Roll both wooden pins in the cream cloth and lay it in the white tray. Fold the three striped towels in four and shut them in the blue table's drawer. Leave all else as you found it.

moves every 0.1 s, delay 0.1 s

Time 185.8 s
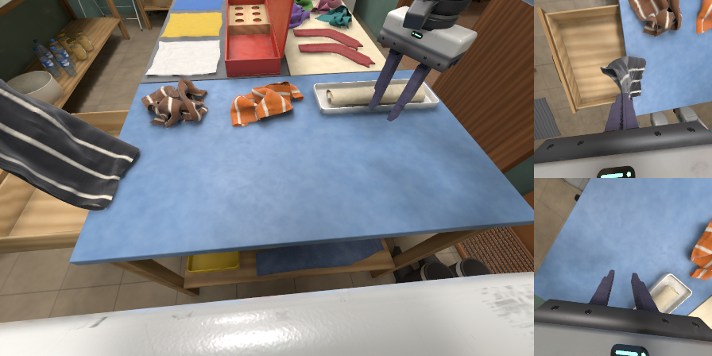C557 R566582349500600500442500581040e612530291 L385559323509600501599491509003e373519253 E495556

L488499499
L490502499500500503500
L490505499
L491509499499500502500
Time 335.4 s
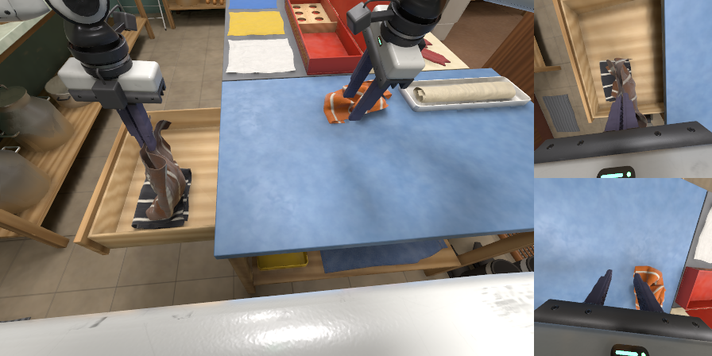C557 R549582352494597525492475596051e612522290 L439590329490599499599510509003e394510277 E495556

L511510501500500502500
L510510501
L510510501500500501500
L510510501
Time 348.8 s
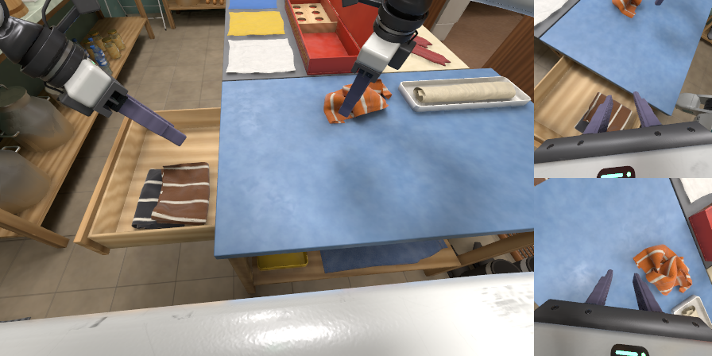C557 R550585358495598519562488578048e608523294 L455580329547587517566479428048e376524259 E495556

R500503504498517503500
R501503505498517503500
R501503505498517503500
R500502504498517503500e495497503
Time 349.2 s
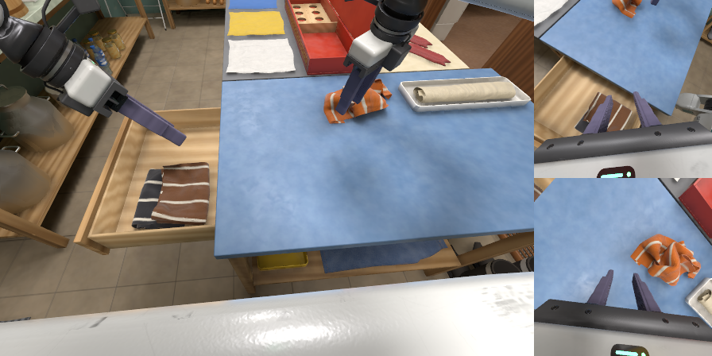C557 R550586360495598517578493562045e606524295 L455580329547587517566479428048e376524260 E495556

R500502504498516503500
R501502505498516502500
R501504504498516502497
R500504504499516502500
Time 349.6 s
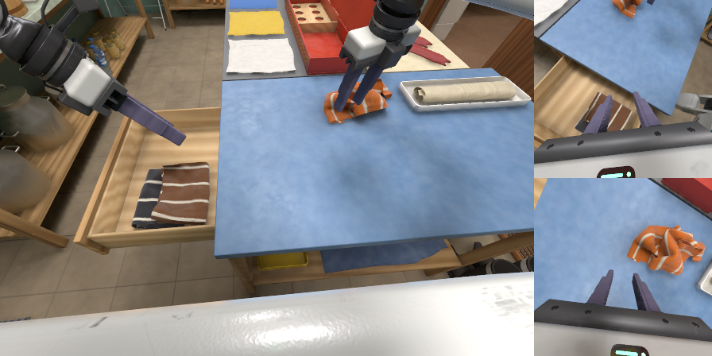C557 R550587362495599515593499537045e604523296 L455580329547587517566479428048e376524260 E495556

R500503504499516502500
R500502504498515501500
R501502504498515501500
R501503504499515501500
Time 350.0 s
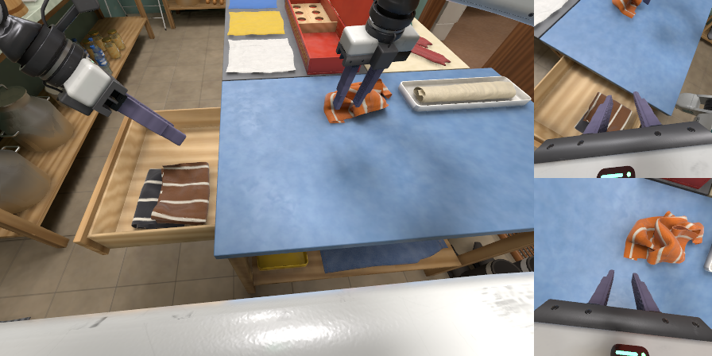C557 R550589363496599513599502516042e602524298 L455580329547587517566479428048e376524260 E495556

R501503504499515501500
R501503505499515501500
R500504505498516501500e493499504
R500504504498517501500e493496503
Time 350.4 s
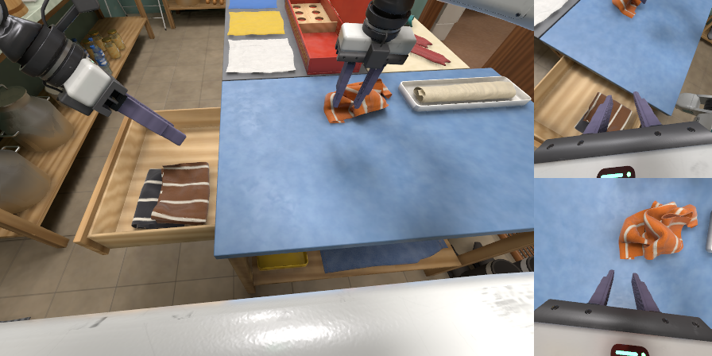C557 R551590366498599512599504490042e599524299 L455580329547587517566479428048e376524260 E495556

R500503504499517501500e494498503
R501503505499517500500
R501503505498518500500
R501504504498518501500
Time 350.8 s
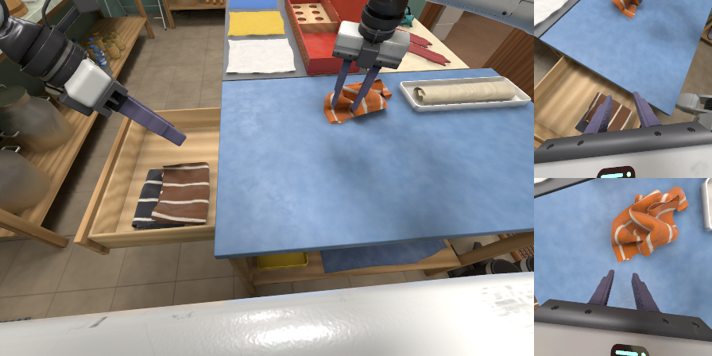C557 R551592367499599510594504467042e597524301 L455580329547587517566479428048e376524260 E495556

R501503505499518501497
R501503505499518501500
R500504505498518501500
R500504504498517501500
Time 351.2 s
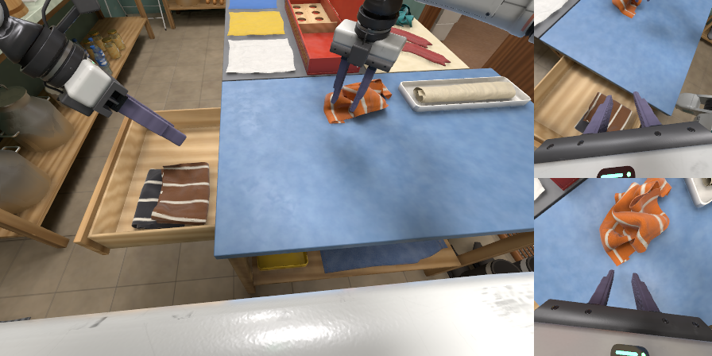C557 R551594370500600507579504438039e592526303 L455580329547587517566479428048e376524260 E495556

R500504504499517500500
R500504504499517500500
R500504504499516501500
R501504505499515501500
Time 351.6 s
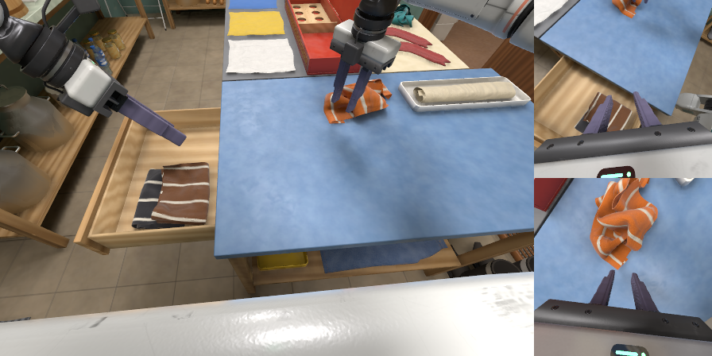C557 R551595371501600504560503420039e589527304 L455580329547587517566479428048e376524260 E495556

R500504504499515501500e492500504
R500504504499514501500e492500504
R501504504499513501500e493501503 L500500500
R500505503499512501500
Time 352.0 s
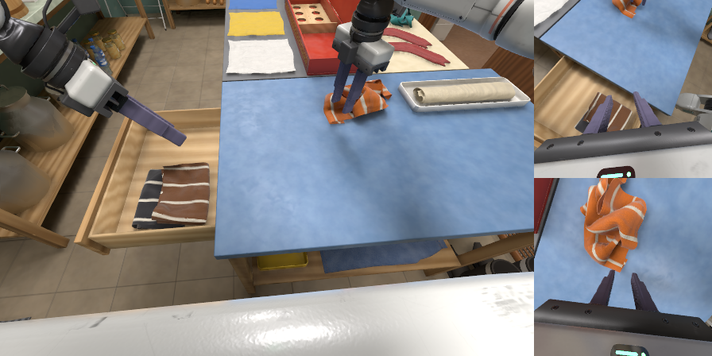C557 R551597373500600502540502408039e586528306 L455581329547587517566479428048e376524260 E495556

R500504503499510500497
R500504503499509500497
R500505503500508500497
R500505502500507500500
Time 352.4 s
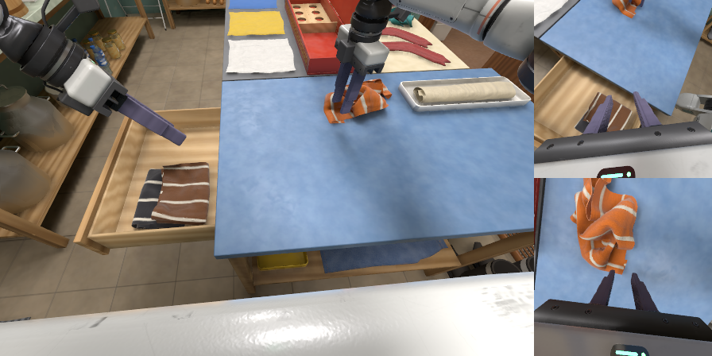C557 R551599374500600500527500404039e583529306 L455580329547587517566479428048e376524260 E495556

R500504502500505500500
R500505502499504500500
R500506502499503500500
R499507502499502500500
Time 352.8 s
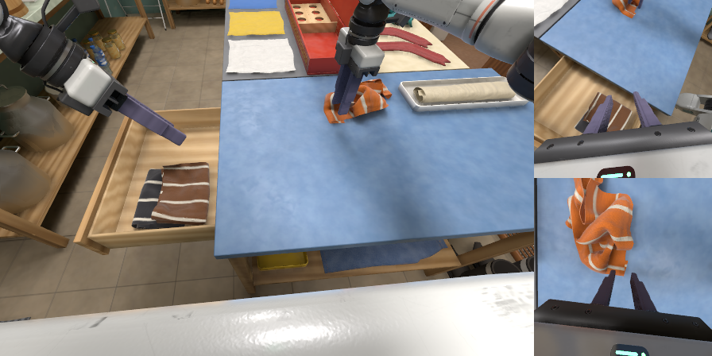C557 R551601375500600500518500402036e581530307 L455580329547587517566479428048e376524260 E495556

R500507501500502500500
R500508501499502500500
R500508501499502500500
R499507501
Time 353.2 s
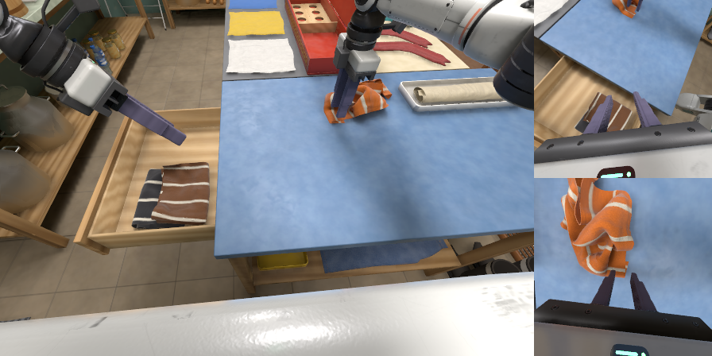C557 R551605376500600498514498401036e578533308 L455580329547587517566479428048e376524260 E495556

R500506501499501500500
R501505500
R500504500499501500500
hold
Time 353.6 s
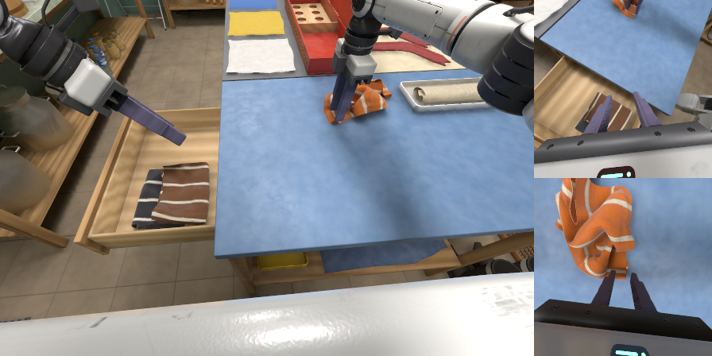C557 R551607376500600497513497401036e577534308 L455580329547587517566479428048e376524260 E495556

hold
hold
R501502500
R501503500
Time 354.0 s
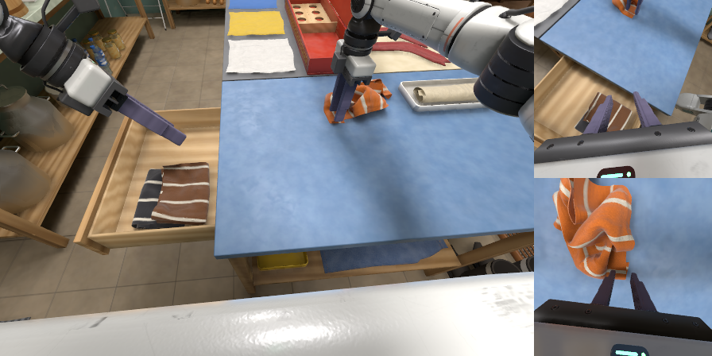C557 R551608376500600496512496401036e576534308 L455580329547587517566479428048e376524260 E495556

R501505500
R501505500
R502506500
R502506500
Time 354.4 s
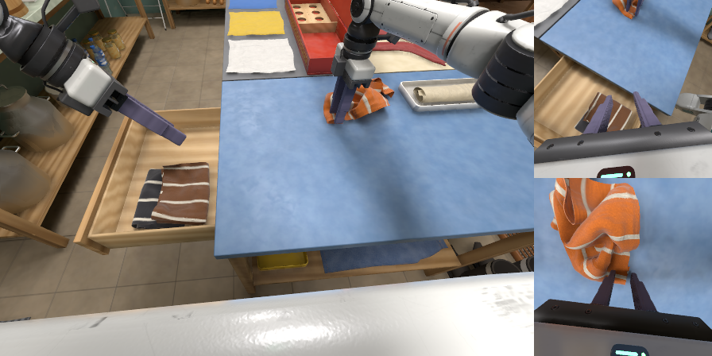C557 R552610376500600496512496401036e576535308 L455580329547587517566479428048e376524260 E495556

R502505500
R501504500
R501504500
hold
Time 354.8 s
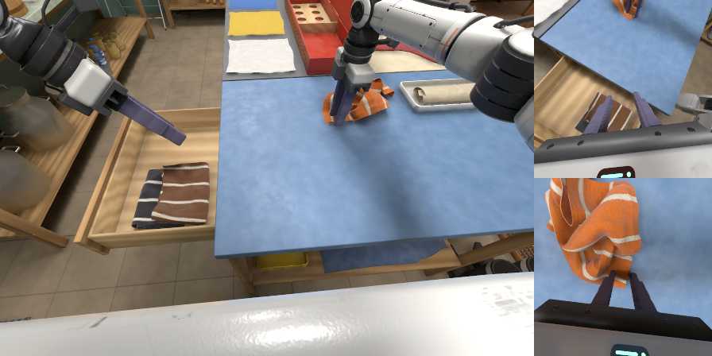C557 R552612376500600496512496401036e577537308 L455580329547587517566479428048e376524260 E495556

hold
R500502500500500500497
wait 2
R501501500500500500493
hold
R500501500500500500497
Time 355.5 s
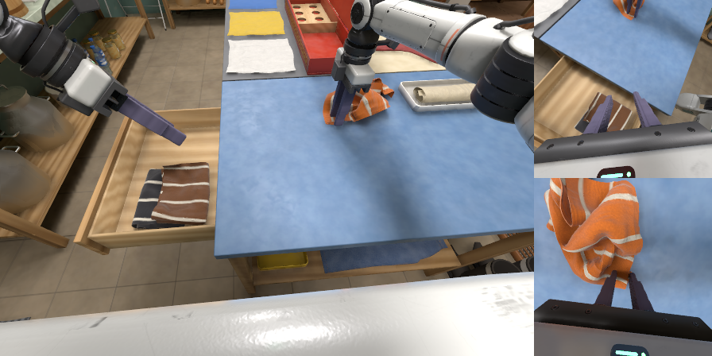C557 R553612376500600497512497401029e577537308 L455580329547587517566479428048e376524260 E495556

hold
R499501501500500500497
hold
R500501502499500500496
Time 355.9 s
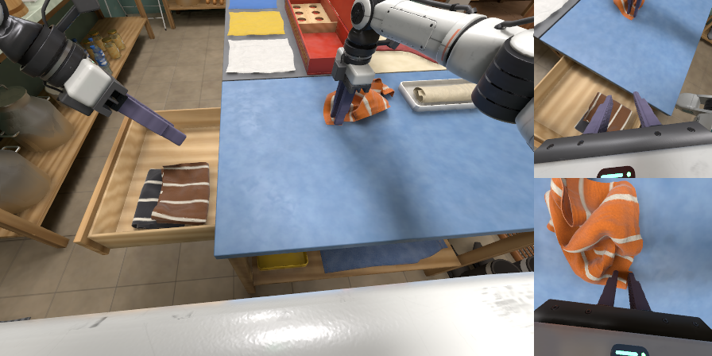C557 R553612377500600497512497401023e577537308 L455580329547587517566479428048e376524260 E495556

R500501502
R500501502500500500497
R500501502
R500501503500500500496
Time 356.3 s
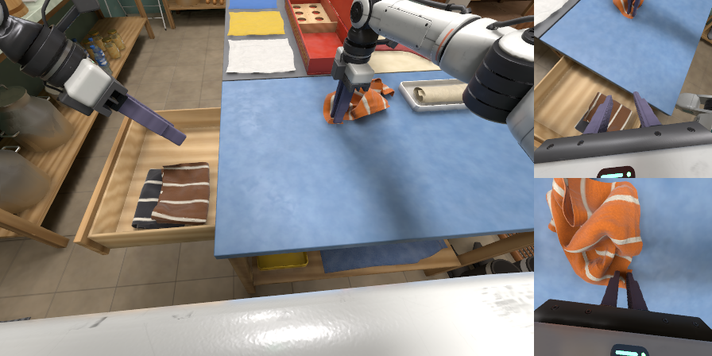C557 R552612377500600496512497401017e574537308 L455580329547587517566479428048e376524260 E495556

R499501503
R499501502500500500497
R500501502
R500501503500500500497
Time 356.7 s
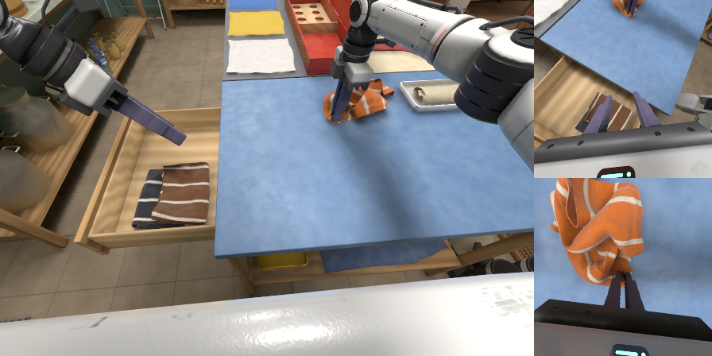C557 R552612378500600496512496401009e572537309 L455580329547587517566479428048e376524260 E495556

hold
R500501502
R500501502
hold
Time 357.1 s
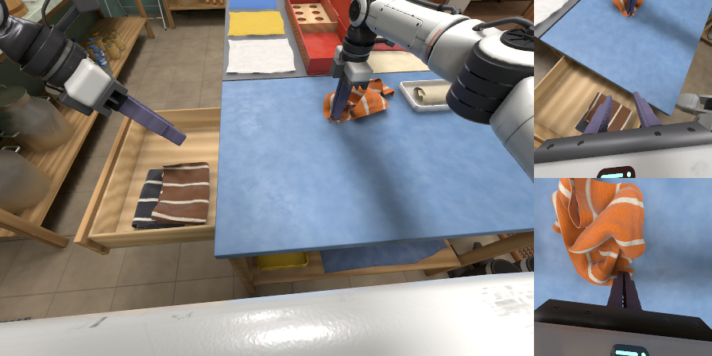C557 R552612379500600496512496401003e569538309 L455580329547587517566479428048e376524260 E495556

R500501501
R500501501500500500495
hold
R500501501
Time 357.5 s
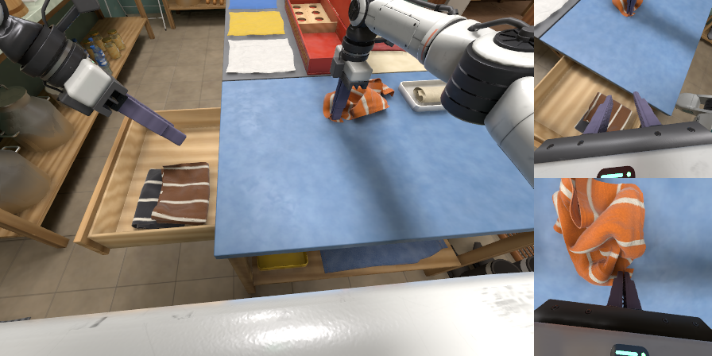C557 R552612380500600496512496401003e568538309 L455580329547587517566479428048e376524260 E495556

hold
hold
hold
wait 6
R500497500501499500500
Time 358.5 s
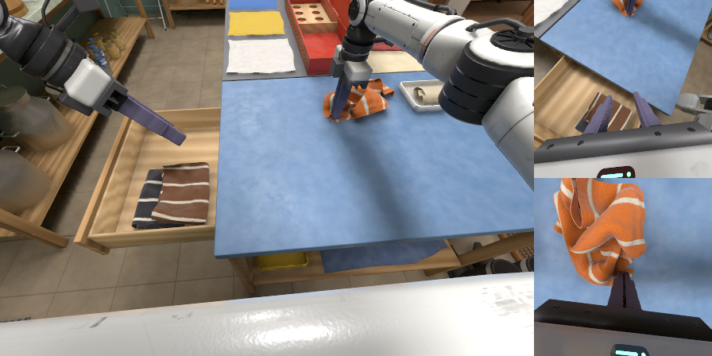C557 R552612380500600496512496401003e568538309 L455580329547587517566479428048e376524260 E495556

R500493498
R501488497502498500500
R500486497502498500500
R500484496502498500500
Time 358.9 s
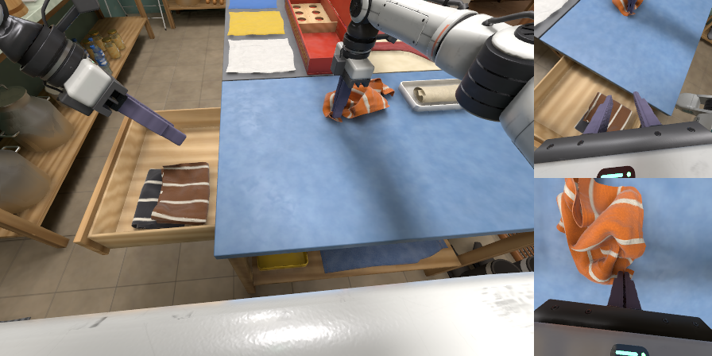C557 R552609379500600498514498401002e574536308 L455580329547587517566479428048e376524260 E495556

R500483496502497500500e515485497
R500482496502496501500
R500481495502497501500
R500481495502497500500
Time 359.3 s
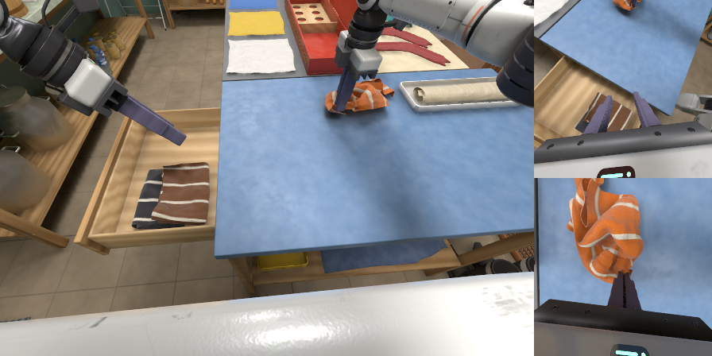C557 R552602377500600502518502402002e581530307 L455580329547587517566479428048e376524260 E495556

R499480495502496500500
R499480494501495500500
R500481493501495500500
R500482493501495500500
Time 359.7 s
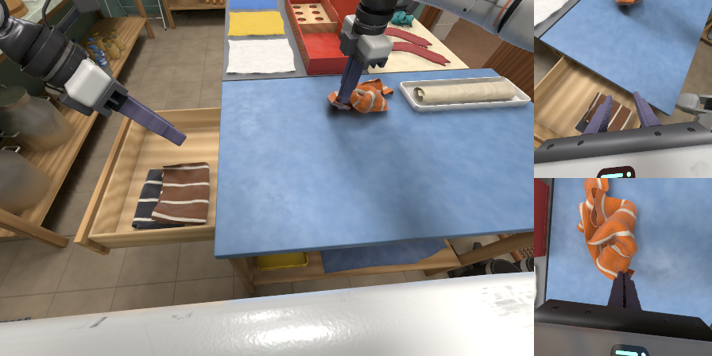C557 R552593375500600505524505403002e587526305 L455580329547587517566479428048e376524260 E495556

R500482493501494500500
R498481492501492500500
R498480492501490500500
R499480491500489500500
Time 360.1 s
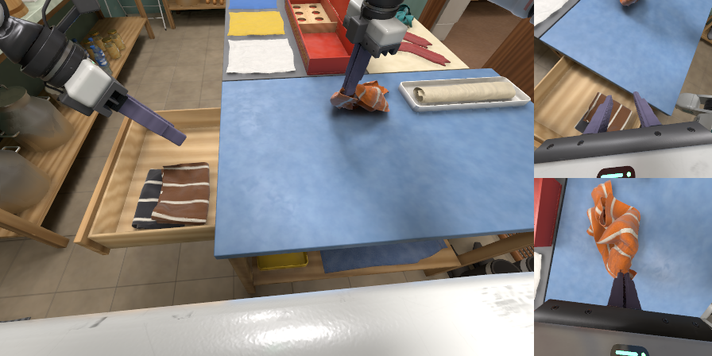C557 R552584371499600507535507407002e592521302 L455580329547587517566479428048e376524260 E495556

R499480490500488500500
R498479489501487499500e507488494
R498479489501486499500e506487494
R498479489501485500500
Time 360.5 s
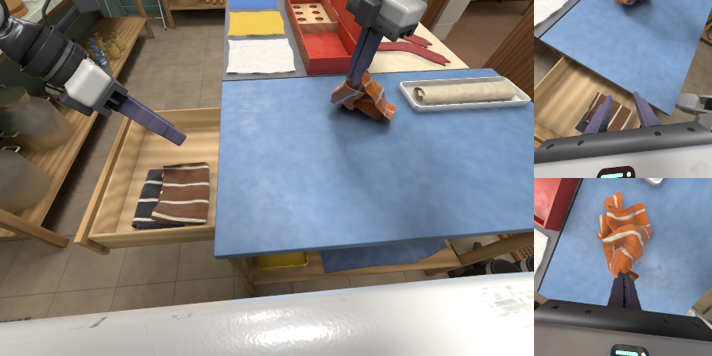C557 R551576367498600508550508414002e594518300 L455580329547587517566479428048e376524260 E495556

R498479488500484500500
R497479488500484499500
R497479488501484499500
R497480487501484499500
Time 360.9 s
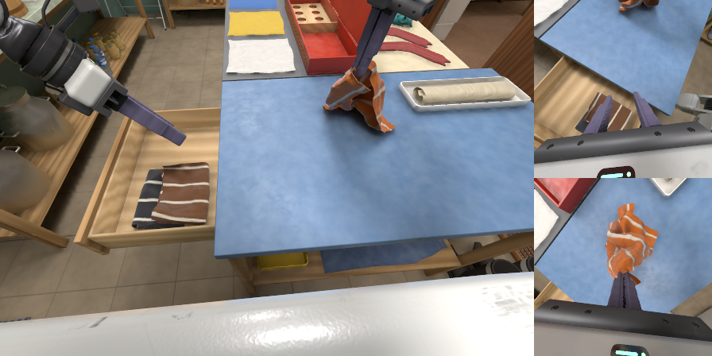C557 R550566362497600509569508428002e597513298 L455580329547587517566479428048e376524260 E495556

R497480488500483499500
R497481488500483499500
R497481488501484499500
R497481488501485499500
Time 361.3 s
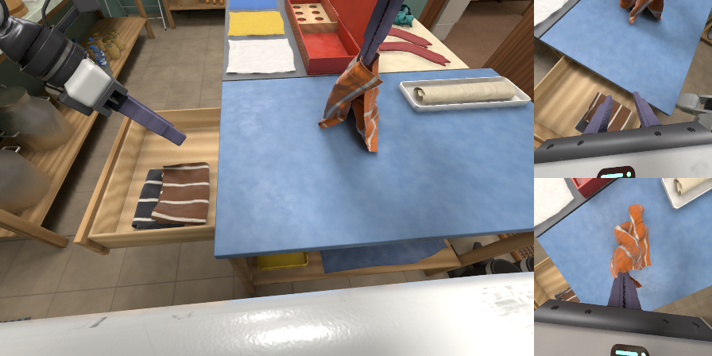C557 R549556356496599509587508451002e599510295 L455580329547587517566479428048e376524259 E495556

R497482488500485499500 L500500500500500500503
R497483489500485500500e501491496
R496484488500485500500
R496484488500485499500 L501500499501501499500
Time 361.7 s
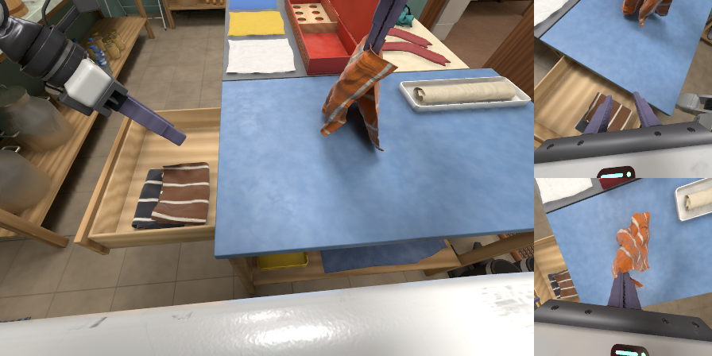C557 R547548351495599509596508473002e600507294 L455580329547587517566479428048e376524260 E495556

R495483488500485499500
R494483487500485499500 L501500498501502499500
R495483487500484499500e500489494 L501500498502502498500
R495483487501484500500e500484492 L501500498502502498500
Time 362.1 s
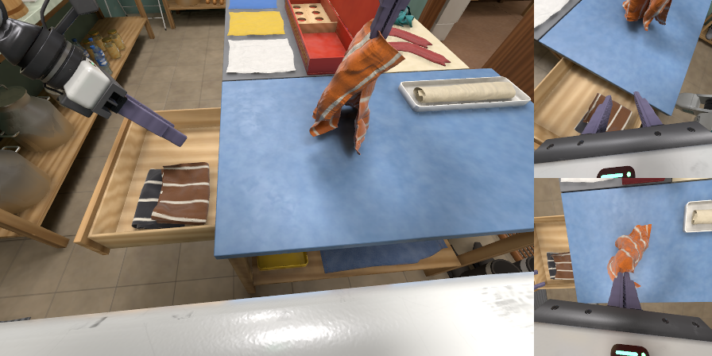C557 R545542346494599508600506493002e600505293 L456580328548586517564479426051e375524259 E495556

R494483487500484500500e500485491 L501500497502503498503
R494484487500484500500e498488494 L502500497502503497500
R494484487500484500500e498489494 L502500497502504497500
R494484487500484500500e498487493 L502499496503504497500
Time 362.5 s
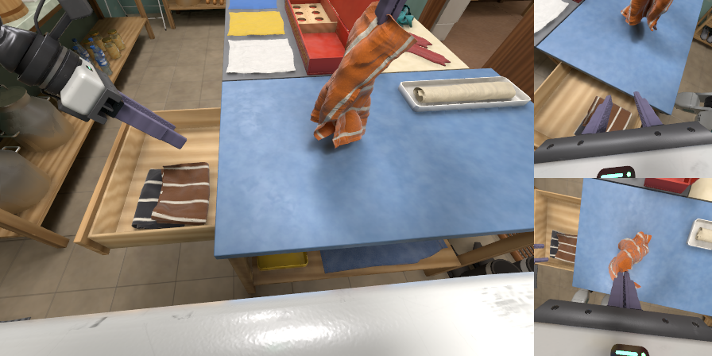C557 R543534340493599508598506518002e599498290 L456580327552583518560479423051e374526257 E495556

R494485487500485499500e497486493 L502499496503504497500
R494486487501485499500e497489494 L502500496503504497500
R494487488501485500500e498491494 L503500496503504497500
R494487489500485500500e497492496 L503500495504504496500
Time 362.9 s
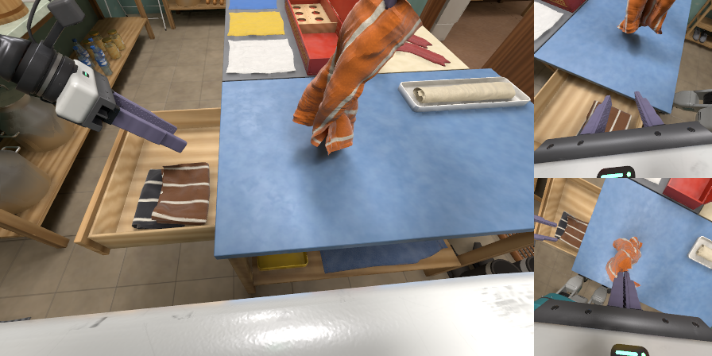C557 R540527334492599507590505543002e598492286 L457580325558580518554480418054e372528254 E495556

R495488489500485500500e497491495 L503500495504505496503
R494489490500485500500e497490493 L502500496503505496500
R495491491501486499500e496489493 L503499495503505496500
R496492491501487499500e497493495 L503500495504505496500
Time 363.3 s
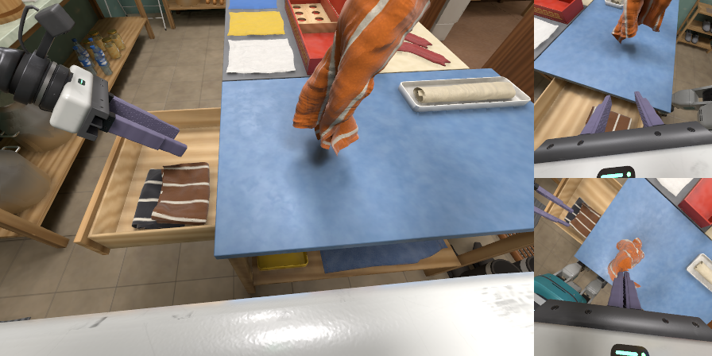C557 R538522329491599505579505561002e597489284 L459580323563576518547482414057e371530251 E495556

R496493492500487500500e498497498 L503499495504505496500
R496494493500487500500 L503499495504505496500
R497494493501487500500 L503500494504505496500
R497495493501487499500e498496497 L503500494504505496503
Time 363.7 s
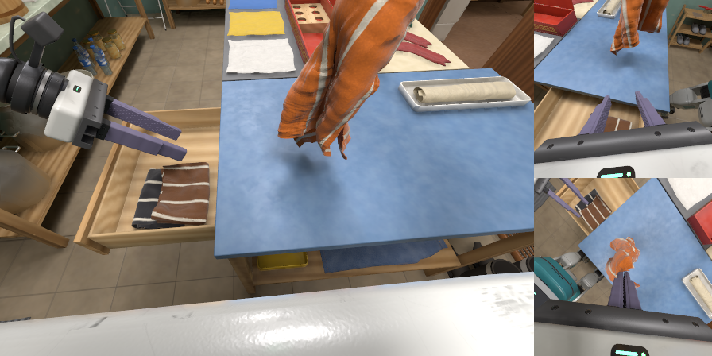C557 R536519326490599504565503576002e596486283 L460580321569570518539485409057e370532248 E495556

R497495494501487499500e497492495 L503499495503505496500
R496495494501486499500e497494496 L503499495503505496500
R497496494501486499500 L502500495504505496504
R497496494500487499500 L502500494504505496500
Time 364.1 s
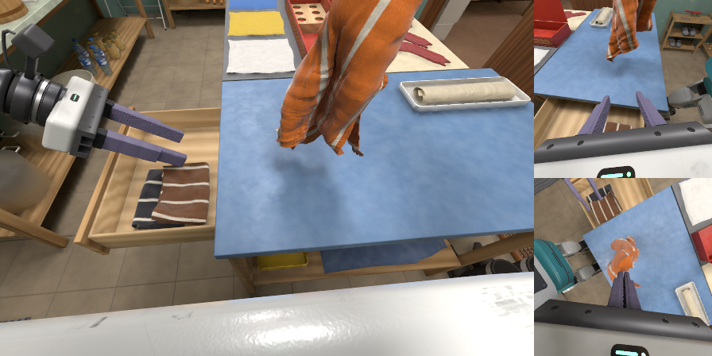C557 R534517323491600504548501587002e595484281 L461580319574565516531488406060e369534246 E495556

R497496494500487499500 L503500495503505496500
R497496495501487499500e498495497 L503499495503505496500
R498496495501487499500e498492493 L502499495503505497500
R498496494501488499500e498494495 L502500495504504497500
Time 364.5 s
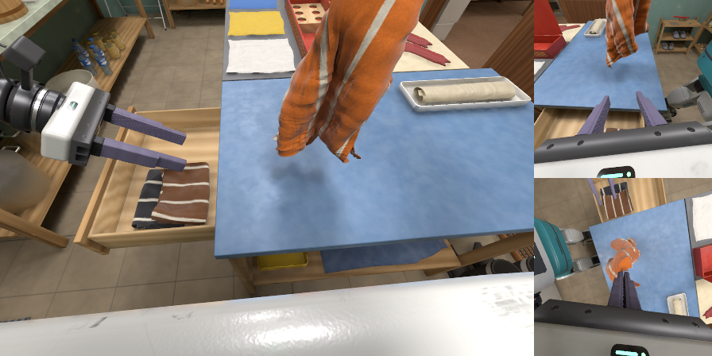C557 R533515320492600503530500595002e594483281 L462579316579560513523491403061e368536244 E495556

R497497495501489500500 L502500496503504497503
R497497496500489500500 L502499496502504497500
R498497496500489499500 L502500496502504497500
R498497496501490499500e497497498 L502500496503503497500
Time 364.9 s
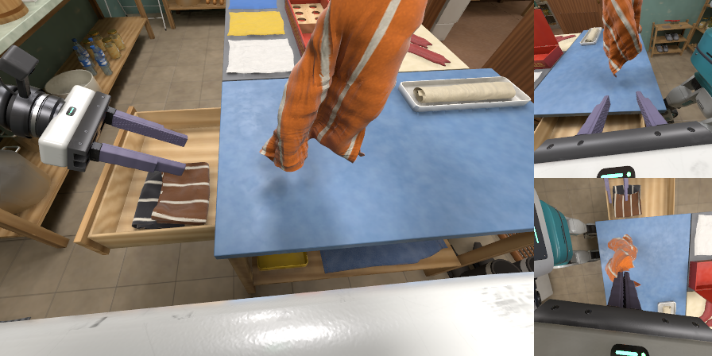C557 R532514318492600502512499599002e593482281 L463579314582556511516495401063e368537244 E495556

R498498497501491499500e498496496 L501500496503503497500
R499498497500492500500 L501500496502503498500
R499498498500493500500 L501500498501502498500
R499499498500494500500 L502500498501502499500
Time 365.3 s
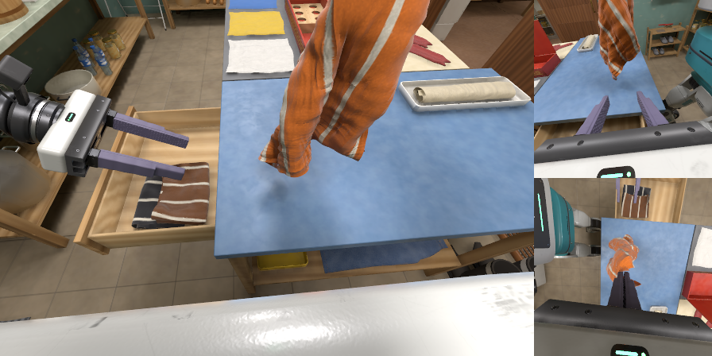C557 R531512317493600502498498600002e592481280 L464579313585552509511499401064e368538243 E495556

R499499498500496499500 L501500498501502499500
R499499499500498499500
R499499499501499500500
hold
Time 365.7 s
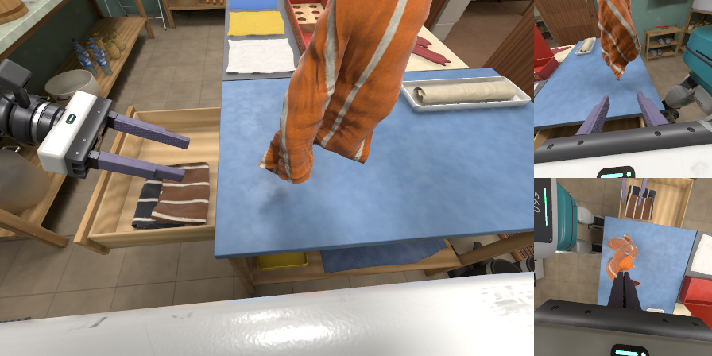C557 R531512316494600502492498600002e591481280 L464579312586550508509500400064e368538243 E495556

R501500500
hold
hold
hold
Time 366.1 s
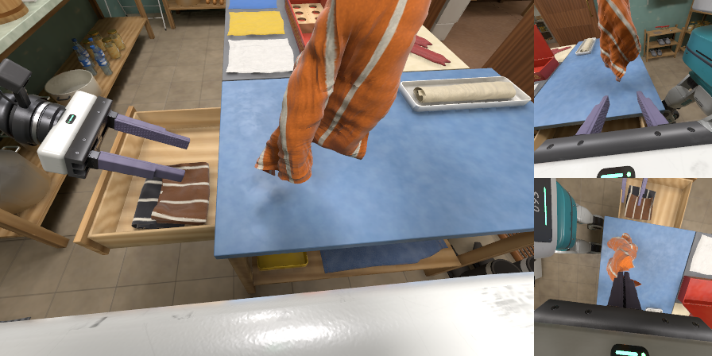C557 R531512316494600503491497600002e592481280 L464579312586550508509499400064e368538243 E495556

hold
hold
hold
hold
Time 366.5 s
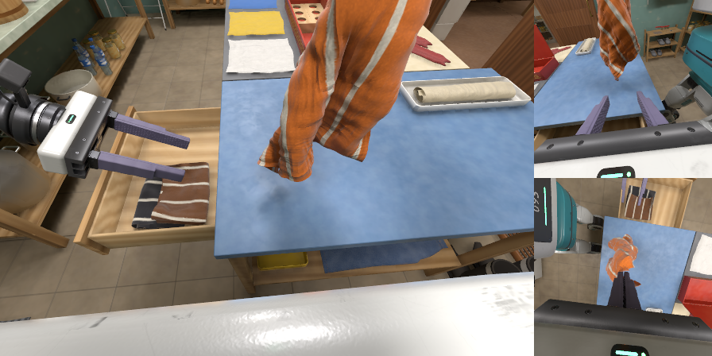C557 R531512316494600503491497600002e592481280 L464579312586550508509500400064e368538243 E495556

hold
hold
hold
hold
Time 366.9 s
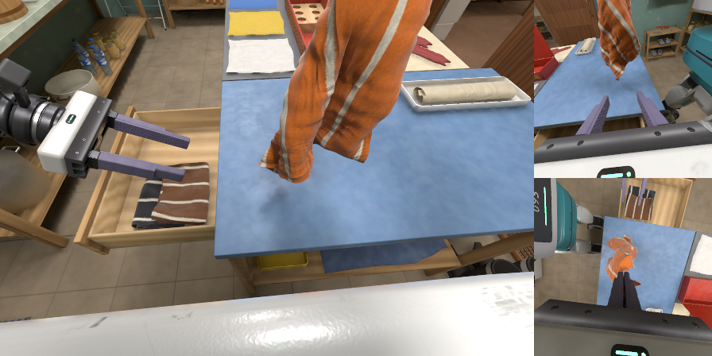C557 R531512316494600503491497600002e592481280 L464579312586550508509500400064e368538243 E495556

hold
hold
hold
hold
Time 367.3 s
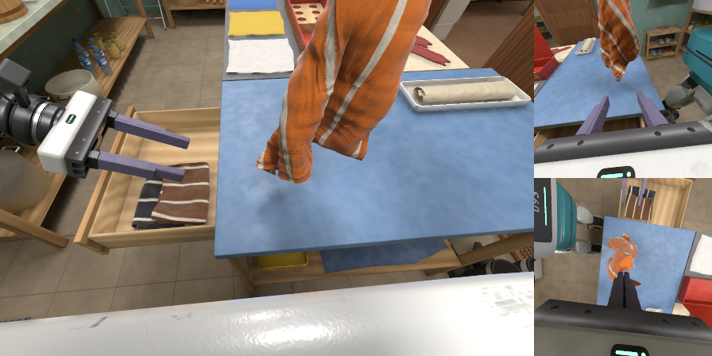C557 R531512316494600503491497600002e592481280 L464579312586550508509500400064e368538243 E495556

hold
hold
hold
hold
hold
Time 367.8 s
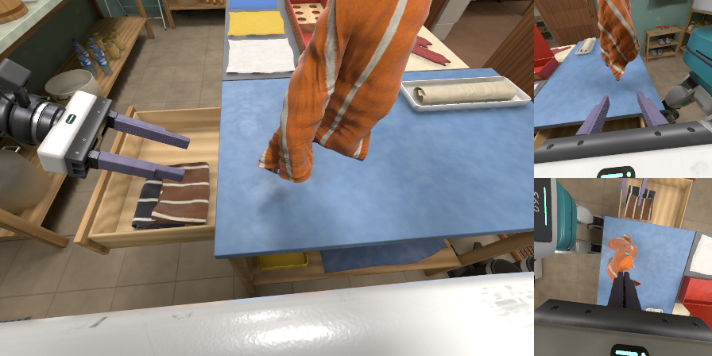C557 R531512316494600503491497600002e592481280 L464579312586550508509500400064e368538243 E495556

hold
hold
hold
hold
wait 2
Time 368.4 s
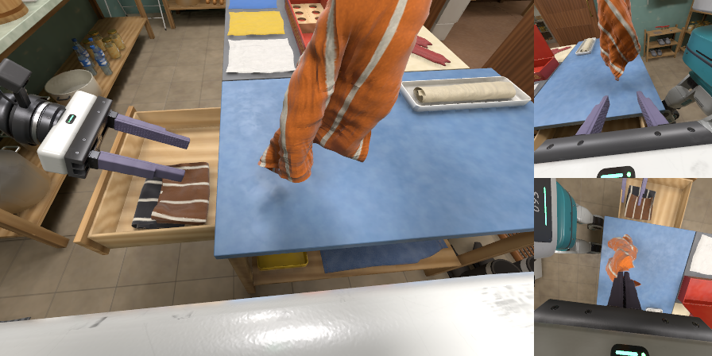C557 R531512316494600503491497600002e592481280 L464579312586550508509500400064e368538243 E495556

hold
hold
hold
hold
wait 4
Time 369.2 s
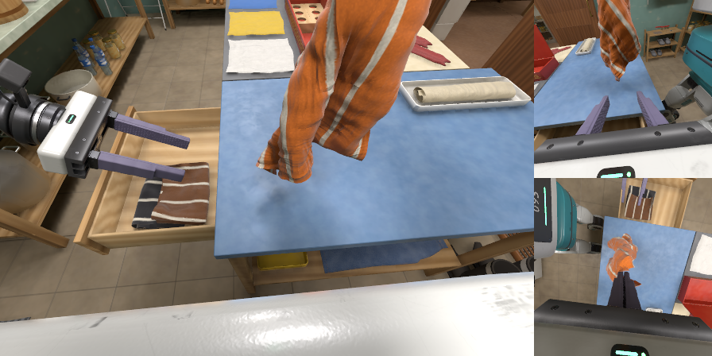C557 R531512316494600503491497600002e592481280 L464579312586550508509500400064e368538243 E495556

hold
hold
hold
hold
R499500500499502500500 L501499499
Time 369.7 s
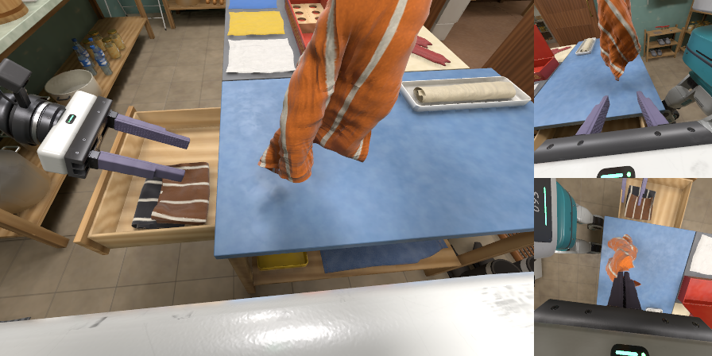C557 R531512316494600503491497600002e592481280 L464579312586550508509500400064e368538243 E495556

R499500501499505500500 L502499499500499500500
R500500501500506500500 L502499499
R500500501500507500500 L503499498500499499500
R500500502500508501500 L503498498501498499500
